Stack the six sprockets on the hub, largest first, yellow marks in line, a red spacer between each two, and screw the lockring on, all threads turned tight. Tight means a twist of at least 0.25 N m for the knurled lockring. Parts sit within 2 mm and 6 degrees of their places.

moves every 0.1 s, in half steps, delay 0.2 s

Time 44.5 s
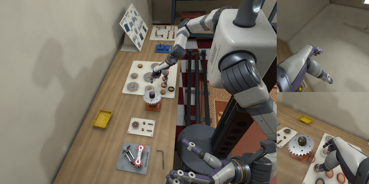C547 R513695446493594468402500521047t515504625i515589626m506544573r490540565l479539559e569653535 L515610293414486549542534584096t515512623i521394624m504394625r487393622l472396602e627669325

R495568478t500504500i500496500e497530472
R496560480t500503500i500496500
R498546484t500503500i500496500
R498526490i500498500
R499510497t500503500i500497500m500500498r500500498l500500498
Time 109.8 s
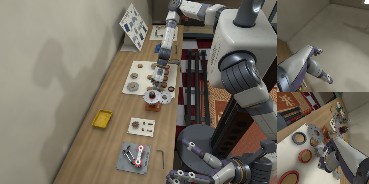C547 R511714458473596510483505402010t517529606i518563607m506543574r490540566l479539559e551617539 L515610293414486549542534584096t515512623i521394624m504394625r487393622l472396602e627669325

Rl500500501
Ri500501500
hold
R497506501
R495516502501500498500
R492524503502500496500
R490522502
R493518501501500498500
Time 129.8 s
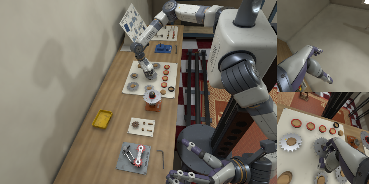C547 R494710491483595526576529442016t517525607i518567609m506546563r490543556l478542551e540618529 L515610293414486549542534584096t515512623i521394624m504394625r487393622l472396602e627669325

R500524500
R500516500
R500510500
R498506499
R500506500
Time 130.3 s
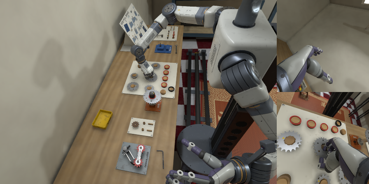C547 R494716491483595526576529442016t517525607i518567609m506546563r490543556l478542551e539622527 L515610293414486549542534584096t515512623i521394624m504394625r487393622l472396602e627669325

hold
R500504500t501506498i500492496
Rt500502499i500497499
Rt500499500i500501500
Rt499497500i500504500
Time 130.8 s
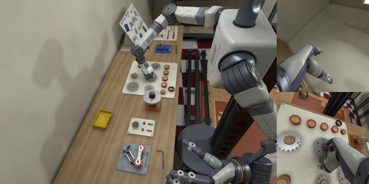C547 R494716491483595526576529442016t517525607i518567608m506546563r490543556l478542551e539622527 L515610293414486549542534584096t515512623i521394624m504394625r487393622l472396602e627669325

Rt499494500i500506500
Ri499509500m500499505r500499502l501498502
Rt500498499i498508500m500498507r500498506l501497504
Rt500501499i498506500m500498507r500499504l500499504
Ri498505501m500500506l500499503
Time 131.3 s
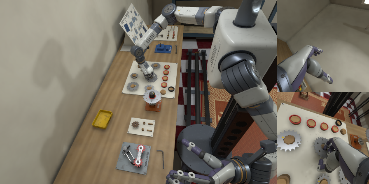C547 R494716491483595526576529442024t516519607i518572607m506544567r490542559l478540553e539622527 L515610293414486549542534584096t515512623i521394624m504394625r487393622l472396602e627669325

Ri498504501m500500504r500500502
Rm500500503l500500502
Rl501500502
Ri498503502r500500502
Rl500500502
R503498499r500500502l500500502
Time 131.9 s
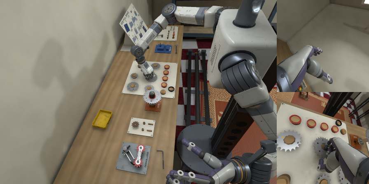C547 R494716491483595526576529442023t516520606i516574607m506543574r490541564l479539558e539622527 L515610293414486549542534584096t515512623i521394624m504394625r487393622l472396602e627669325

R503492497i498502502
R506484496500504500500t500499500i499502501r500499501
R503480497497512501500i500499500r500499501
R503480497494520499500t500501500i500501500
R503484499490530498500t500499500i501499499e515494516
R503486499487536499500i500499499e520496520
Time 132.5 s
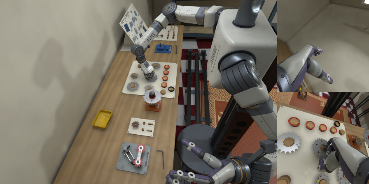C547 R495713490484595525573528437025t517520606i516576609m506543574r490540566l479539559e541621529 L515610293414486549542534584096t515512623i521394624m504394625r487393622l472396602e627669325

R500486500486538498500t500498500i500499499e526496525
R502486501486536498500t500498500i500501500
R502482501487536499500i500501500
R503484499487536499500t500498500i500502500
R503486499487538499500i500501500
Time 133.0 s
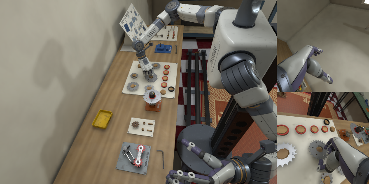C547 R496709489493598518550519416027t517518606i516576608m506543574r490540566l479539560e547620535 L515610293414486549542534584096t515512623i521394624m504394625r487393622l472396602e628669325

R502486501486538498500t499498501i500501500
R501486503487536499500
R499488502487536499500i499502501e530496520
R498490504487536499500
R498490504487538499500t500499501
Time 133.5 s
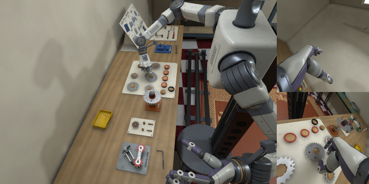C547 R497705489498600509521509403030t516516607i516578608m506543574r490540566l479539560e555620541 L515610293414486549542534584096t515512623i521394624m504394625r487393622l472396602e628669325

R498492504489538500500i500501501
R497492503493538501500t500498502i500501502
R497496501497538501500
R497498501499538502500i500501502e523488513
R497496501500538500500t500499501
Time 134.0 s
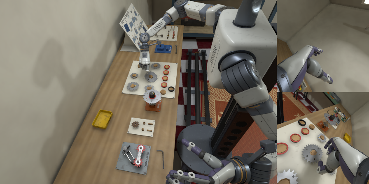C547 R496703490500600500488500401033t516514609i516580610m506543574r490540566l479539560e562620545 L515610293414486549542534584096t515512623i521394624m504394625r487393622l472396602e627669325

R497496501500540500500t499499502
R499498502500540500500i500501501
R498498504500540500500t500499502i500501502
R498498504500538500500t500499501e506476505
R497498503500538500500t500499502i500501502
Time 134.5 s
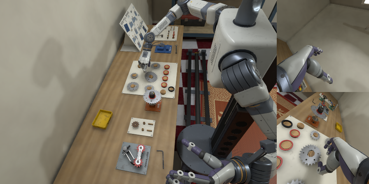C547 R495702490500600500455500411035t515512611i515582612m506543574r490540566l479539560e567616548 L515610293414486549542534584096t515512623i521394624m504394625r487393622l472396602e627669326

R497496503500540500500t500499501
R497496501500540500500t500499502e505484502
R497498501500540500500t500499501i500501501e511498505
R497498503500540500500t500499502i500501502
R497498503500540500500t500499501
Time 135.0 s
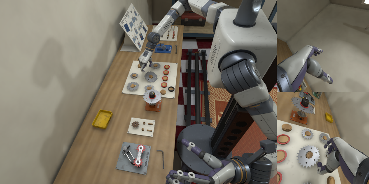C547 R495702491500600500428500431038t515511614i515583615m506543574r490540566l479539560e569611549 L515610293414486549542534584096t515512623i521394624m504394625r487393622l472396602e627668326

R495496502500540500500t500499502i500501502
R497500503500540500500
R496498505500540500500t500499502
R496498505500540500500
R494498504500540500500t500499501i500501501
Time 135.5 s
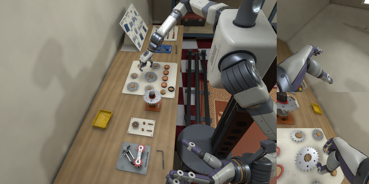C547 R494701491500600500409500459040t515509617i515585618m506543574r490540566l479539560e572616550 L515610293414486549542534584096t515512623i521394624m504394625r487393622l472396602e627669325

R494500504500540500500
R495498502500540500500t500499501i500501502
R497498503502540501500t500499502i500501502
R497498503502540501500i500501502
R497498503500538500500t500499501
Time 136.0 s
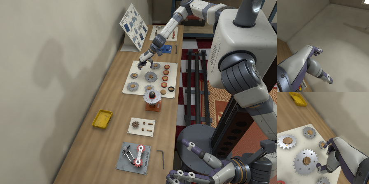C547 R493701492500600500400500493043t515507618i515587620m506543574r490540566l479539560e571622549 L515610293414486549542534584096t515512623i521394624m504394625r487393622l472396602e627669325

R495498502500538500500t500500501i500501501e478508490
R496500505500540500500t500499501i500501501
R494500504500540500500t500498502i500501502
R497500503500540500500t500498502
R497498503500536500500t500499502i500500502
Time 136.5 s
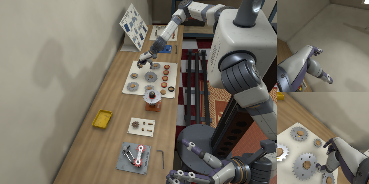C547 R492700493500600500404500527045t515506621i515589622m506543574r490540566l479539560e567625546 L515610293414486549542534584096t515512623i521394624m504394625r487393622l472396602e627669325

R497498503500532500500i500500501
R497500501501524498500t500500501
hold
R500500500
hold
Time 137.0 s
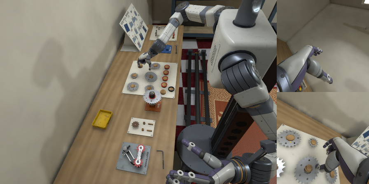C547 R491700494500600500415500552047t515504623i515589624m506543574r490540566l479539560e562628544 L515610293414486549542534584096t515512623i521394624m504394625r487393622l472396602e627669325

hold
Ri500501501m500500501
Rt500496501i502505502m499501512
Rt500490501i505511501m498510532
Rt500486499i506510500m499538545
Rt500489499i506510499m501559535
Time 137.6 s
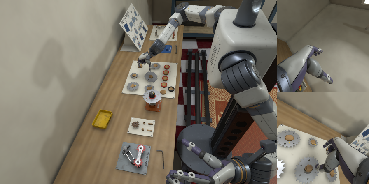C547 R491700494500600500415500552052t515501624i516593625m506543583r490540566l479539560e562628544 L515610293414486549542534584096t515512623i521394624m504394625r487393622l472396602e627669325

Ri504505499m502543516
Ri502503499m502524501
Rm500510500
Rm500507500
Rm500503500
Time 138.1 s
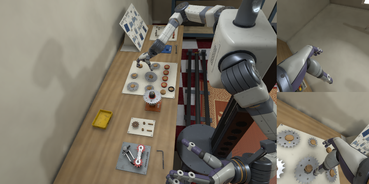C547 R491700494500600500415500552096t515488623i523605624m506600625r490540566l479539560e562628544 L515610293414486549542534584096t515512623i521394624m504394625r487393622l472396602e627669325

hold
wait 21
R497502501497500497500t500502501i500498501m500497500
R497502503493502490500t500504501i500495501m500495500
R494502504492502488500t500508502i500494502m500499500e492488499
R494502504492502488500t500505501i500495501m500496500
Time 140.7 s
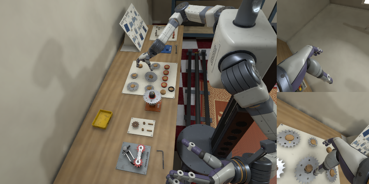C547 R491700494503600498415504552096t515490624i523603625m506603625r490540566l479539560e562627544 L515610293414486549542534584096t515512623i521394624m504394625r487393622l472396602e627669325

R494502504492502490500t500503501m500498500
R496502505492502488500t500507502i500496501m500495501r500500498l500500498
R496502505492502488500t500501499i500498499m500495500r499500500l501500500
R494502504492502488500t500499499i500498499r500500501l500500501
R494502504490502489500t500498498i500499499m500496499l500500501
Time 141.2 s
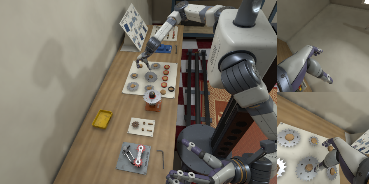C547 R490701495513599492417515553084t515499626i523597626m506599626r490540565l479539559e561626543 L515610293414486549542534584096t515512623i521394624m504394625r487393622l472396602e627669325

R494502504490502489500t500502499i500496500m500495500
R496502505492500488500t500504500i500495500m500495500
R497502503492500488500t500505500i500495500m500495500
R497502503492502488500t500505500i500496500m500496500
R495502502492502488500t500505500i501495500m500495500
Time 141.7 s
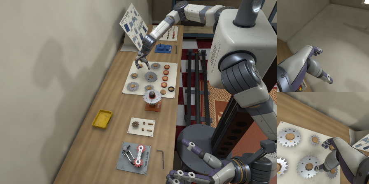C547 R489701495524596483420529552075t515501624i523590625m506590625r490540566l479539560e559625543 L515610293414486549542534584096t515512623i521394624m504394625r487393622l472396602e627669325

R494504504492502488500t500505500
R494504504492502488500t500503500i500499500m500499500
R496504505492502488500t500509500i499496500m500496500r500500498l500500499
R497502503492502490500t500505500i500495500m500495500r499500500l501500500
R497502503492502490500t500504500i500495500m500495500
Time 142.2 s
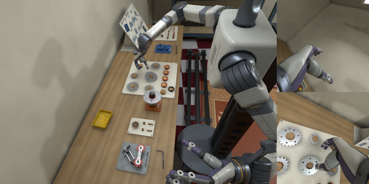C547 R488702496534591476425541551062t515509624i524585625m506585625r490540566l478539559e557625541 L515610293414486549542534584096t515512623i521394624m504394625r487393622l472396602e627669325

R497504503492500488500t500503500i500498500m500498500
R497504503492500488500t500510499i500496500m500496499r500501498l500500498
R497504503492502488500t500504500i500495500m500495500r501500500l500499500
R497504503492502488500t500503500i500495500r500500501l500500501e488498492
R497504501492502488500t500501500i500499500m500500501r500500501l500500501
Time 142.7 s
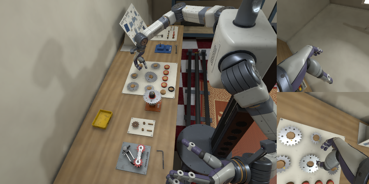C547 R487703496542585469430552549044t515518624i524578625m506578625r490540565l479539559e555626540 L515610293414486549542534584096t515512623i521394624m504394625r487393622l472396602e627669325

R497504503492502490500t500508499i500497499m500498499r500500498l500501499
R497504503490502489500t500504500i500495500m500495500r500499500l501500500
R497504503491502487500t500503500r500500501
R497506501492502488500t500502501i500496501m500496501r500500501l500500501
R497512501492502488500i500495500m500495500
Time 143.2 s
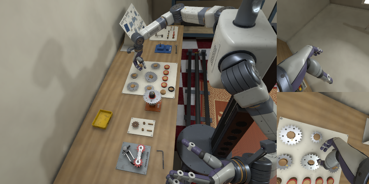C547 R487703496550578462437563545034t515523624i524572625m506573625r490540566l479539560e552627537 L515610293414486549542534584096t515512623i521394624m504394625r487393622l472396602e627669325

R499518502491502487500t500503500i500495500m500495500
R503526499490502484500t500505500i500495500m500495500
R506530496490502484500t500505499i500498499m500498499r500500499l500500499
R508532493490502484500t500504500i500496500m500496500r500501500
R507528494491502487500t500503499i500497499m500498499
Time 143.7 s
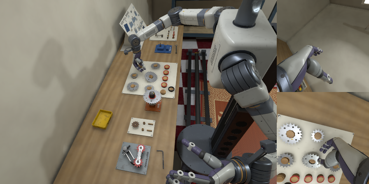C547 R488708496559567455446574541022t515529624i524565625m506566625r490540566l478539560e548631533 L515610293414486549542534584096t515512623i521394624m504394625r487393622l472396602e627669325

R504518495495500491500t501509498i499495499m500495499r500500498l501500498
Rt500501500i500499500m500499500r500499500l501500500
R500500500500500500500t500505499i500498500m500497500r500500499l500500499
Rt499499500i500501500m500500501r500500501l500500501
Rt500505499i500498499m500497499r500501499l500500499
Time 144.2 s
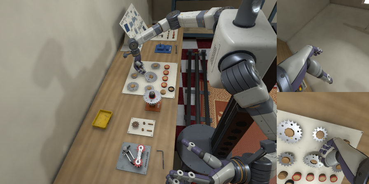C547 R489712495563561452451579538012t516534623i523561625m506562625r490540565l479539558e546634531 L515610293414486549542534584096t515512623i521394624m504394625r487393622l472396602e627669325

Rt499496502i500502501m500501501r500500501l500500501
hold
Rt500495501
Rt500498500
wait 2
R507500494
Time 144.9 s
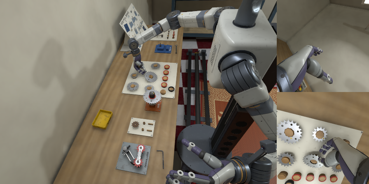C547 R489712495562562452451579538016t515531624i523563626m506562626r490540566l478539559e546634531 L515610293414486549542534584096t515512623i521394624m504394625r487393622l472396602e627669325

R513502491
R514504489
R512504492
R510504492
R510504492
R511504490
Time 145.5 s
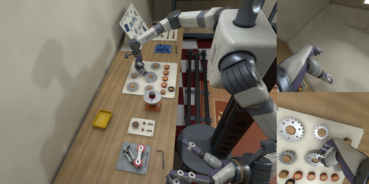C547 R491712493562562452451579538016t515531624i523563626m506562626r490540566l478539559e548634532 L515610293414486549542534584096t515512623i521394624m504394625r487393622l472396602e627669325

R512504492
Re501494503
R503502499
hold
hold
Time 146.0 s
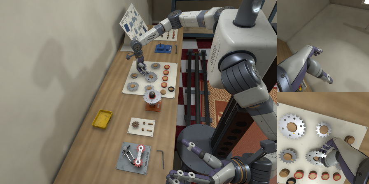C547 R494713491562561452451579538016t515531624i523563626m506562626r490540566l478539559e549634533 L515610293414486549542534584096t515512623i521394624m504394625r487393622l472396602e627669325

Rt500505500i500494500m500494500
hold
Rt500505500i500494500m500494500
Rt500505500i500494500m500494500
Rt500504500i500494500m500494499
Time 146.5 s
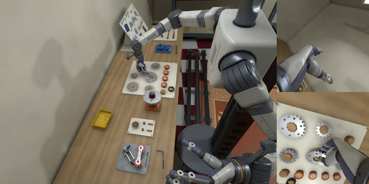C547 R494713491562562452451579538008t515535624i523558626m506557626r490540566l478539559e549634533 L515610293414486549542534584096t515512623i521394624m504394625r487393622l472396602e627669325

Rt500505500i500495499
Rt500505498m500497498
Rt502515494i498493497m500493496r500500498l501500498
Rt503523490i497488495m499489494r500500497
Rt503525489i497487494m499488493l501500497
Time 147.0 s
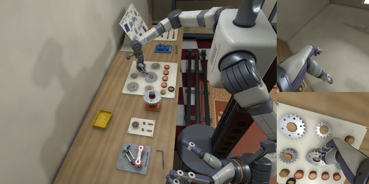C547 R494713491562561452451579538000t515539625i524553626m506553626r490540566l478539559e549634533 L515610293414486549542534584096t515512623i521394624m504394625r487393622l472396602e627669325

Rm499487493r500500497
Rr500500497l501500498
Rr500500497l500500498
Rr500500497l500500498
R501496498
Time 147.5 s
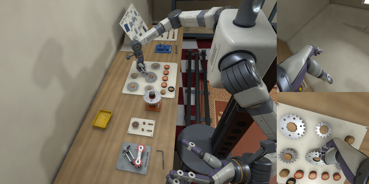C547 R494713491562561452451579538000t516540624i525551625m509552625r490540561l479539555e549634533 L515610293414486549542534584096t515512623i521394624m504394625r487393622l472396602e627669325

R504488495t503524489m496487493r500501497l500501498
R509480495
R511478496
R511478494501500503500r499501499l500501499
R510476492503500503500
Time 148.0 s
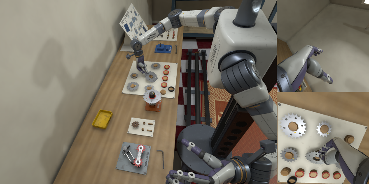C547 R494711491562562452451579538000t516540624i525551625m509552625r491541557l479540552e550633534 L515610293414486549542534584096t515512623i521394624m504394625r487393622l472396602e627669325

R511476490504500506500
R511474490506500507500t504525489i496489496r500501499l500501499
R512474492506500507500
R510474493506500507500
R507480494504500506500
